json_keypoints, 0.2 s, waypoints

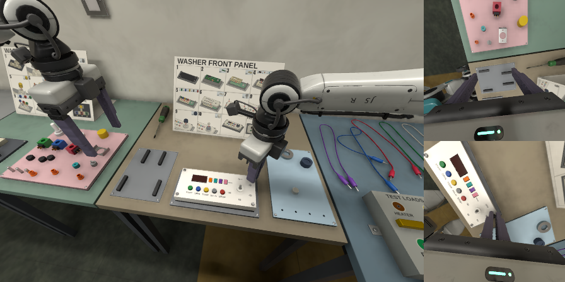R 419 -102 50, 0 0 -100, 77 -64 0, 7. L 462 305 148, 0 0 -100, 99 -10 0, 101. Base. Camera 151 4 451, 71 3 -70, 4 -100 0
{"right": {"points": [418.9, -102.3, 170.2, 408.9, -93.3, 50.1, 429.9, -110.9, 50.2]}, "left": {"points": [461.8, 305.3, 267.9, 522.1, 299.2, 148.0, 401.8, 311.7, 147.8]}, "base": [0.0, 0.0, 0.000]}

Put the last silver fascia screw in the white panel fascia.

{"right": {"points": [418.9, -102.1, 170.2, 414.6, -93.1, 50.1, 424.2, -111.2, 50.2]}, "left": {"points": [461.7, 305.1, 267.7, 522.0, 299.0, 147.8, 401.8, 311.5, 147.6]}}
